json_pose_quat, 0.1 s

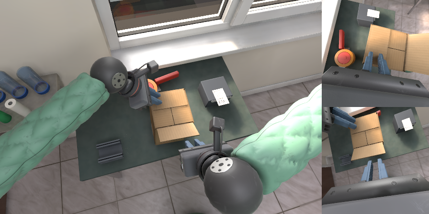R 581 52 312, 51 -3 -86, -7 -100 -1, 16. L 767 103 259, -4 -57 -82, -100 8 0, 16. Base. Camera 506 178 805, 38 -13 -91, -27 -96 3
{"right": {"position": [0.581, 0.052, 0.312], "rotation": [0.007, 0.964, -0.037, 0.265], "gripper": 0.016}, "left": {"position": [0.767, 0.103, 0.259], "rotation": [0.220, 0.647, -0.701, 0.205], "gripper": 0.016}, "base": [0.000, 0.000, 0.000]}

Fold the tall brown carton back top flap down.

{"right": {"position": [0.581, 0.051, 0.280], "rotation": [0.008, 0.965, -0.037, 0.261], "gripper": 0.015}, "left": {"position": [0.767, 0.103, 0.256], "rotation": [0.220, 0.648, -0.701, 0.203]}}
